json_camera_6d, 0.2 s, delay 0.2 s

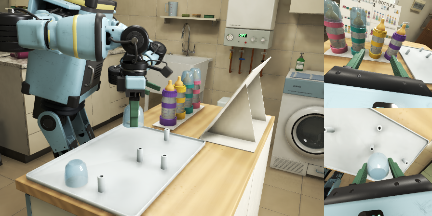R -78 28 787, -6 95 29, 16 30 -94, 57. L -42 -77 1255, 83 36 -43, -53 25 -81, 74. Base. Camera 416, 5 -95 -31
{"right": {"position": [-0.078, 0.028, 0.787], "rotation": [0.986, 0.006, 0.166, 0.157, 0.298, -0.942], "gripper": 0.057}, "left": {"position": [-0.042, -0.077, 1.255], "rotation": [0.188, -0.900, -0.393, -0.527, 0.245, -0.814], "gripper": 0.074}, "base": [0.000, 0.000, 0.000]}

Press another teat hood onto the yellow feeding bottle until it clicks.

{"right": {"position": [-0.044, -0.030, 0.863], "rotation": [0.986, 0.007, 0.167, 0.157, 0.304, -0.940], "gripper": 0.047}, "left": {"position": [-0.041, -0.077, 1.255], "rotation": [0.189, -0.900, -0.393, -0.525, 0.246, -0.815], "gripper": 0.074}, "base": [0.000, 0.000, 0.000]}
